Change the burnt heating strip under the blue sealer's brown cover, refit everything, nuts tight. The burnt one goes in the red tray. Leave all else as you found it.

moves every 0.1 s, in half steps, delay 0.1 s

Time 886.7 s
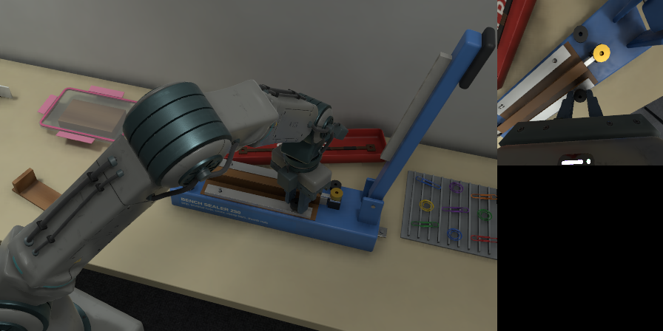C548 R528719417500600500567500425024e483611358

R502502505
hold
R498502504
hold
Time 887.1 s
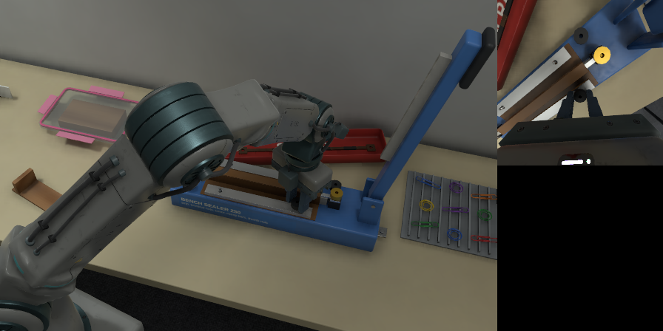C548 R528719417500600500567500425024e484611358

R496500498
hold
R497500497
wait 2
R498504499
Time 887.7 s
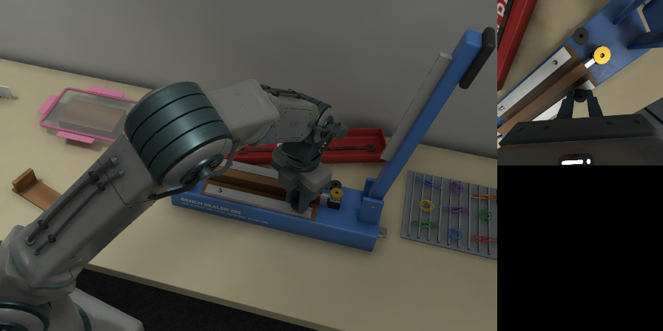C548 R528719417500600500567500425024e483611358

R498508499
hold
hold
hold
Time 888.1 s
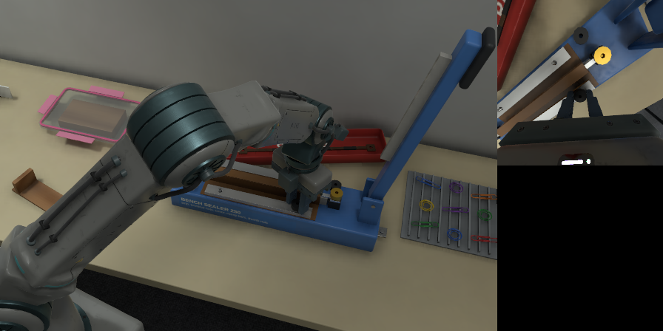C548 R528720417500600500567500425024e484612359

R498500499500546500500
R498500499500592500500
R498500499500610500500
R498500499502612501500
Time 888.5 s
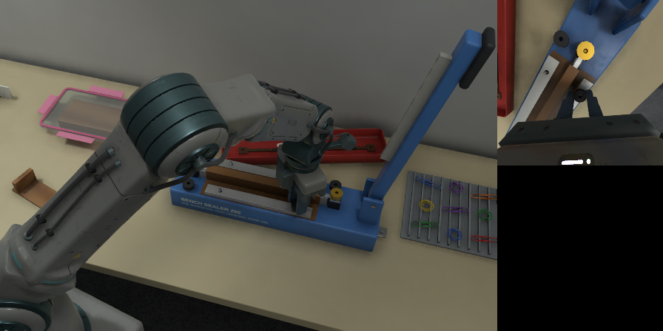C548 R528720417500600500531500405024e482611361

R498500499502614501500
R498500499503614499500
R498500499503614499500
R498500499503614499500
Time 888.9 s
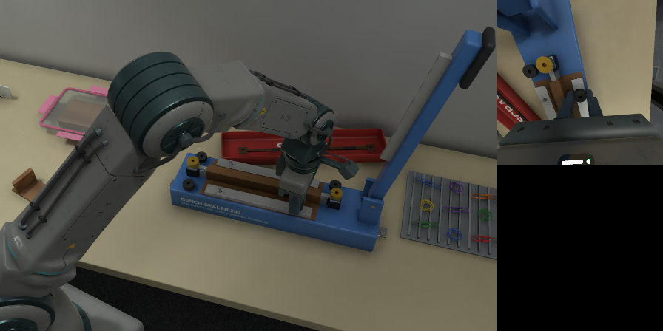C548 R528720417500600500451500413024e478608367

R498498499500614500500
R498498499500614500500
R498498499503614499500
R498498499503614499500
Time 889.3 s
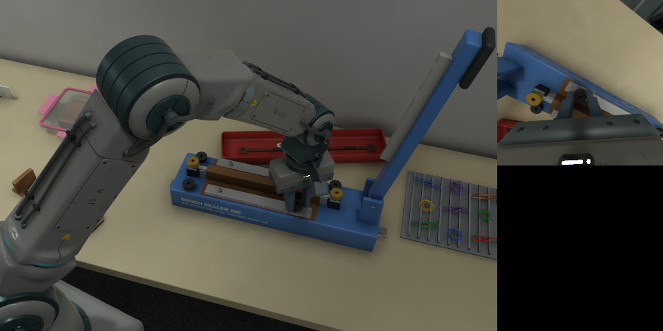C548 R528720417500600500403500477024e473607373

R498498499500614500500
R498498499500614500500
R498498499500614500500
R497498501502614501500
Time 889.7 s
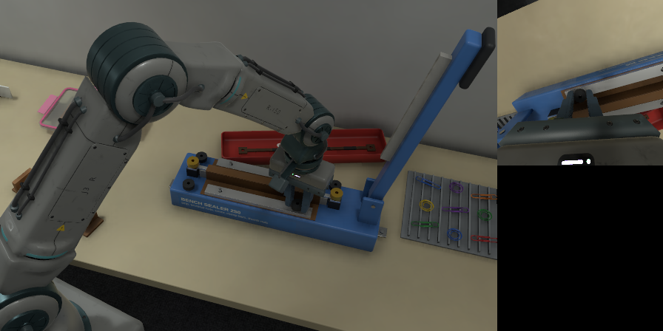C548 R528721417500600500417500556024e469607379

R497498501502612501500
R497498501502612501500
R497498501502614501500
R497498501502614501500
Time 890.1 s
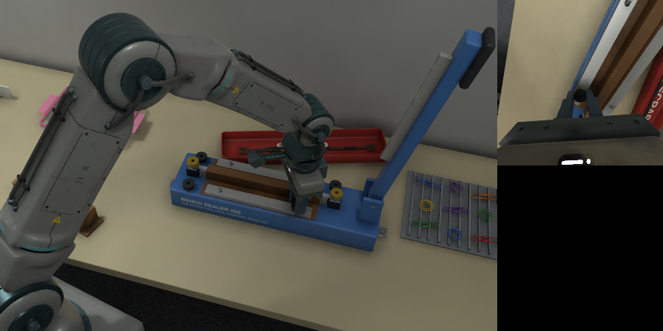C548 R528721417500600500485500599024e466607385

R497498501502614501500
R497498501503614499500
R497498501503612499500
R497498501503612499500
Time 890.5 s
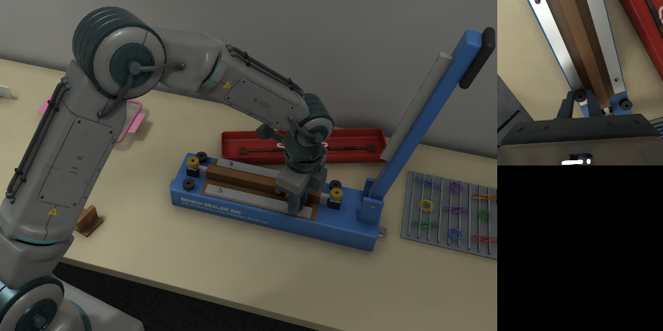C548 R528721417500600500562500578024e462609392

R497498501502614501500
R497498501502614501500
R497498501500614500500
R497498501500614500500
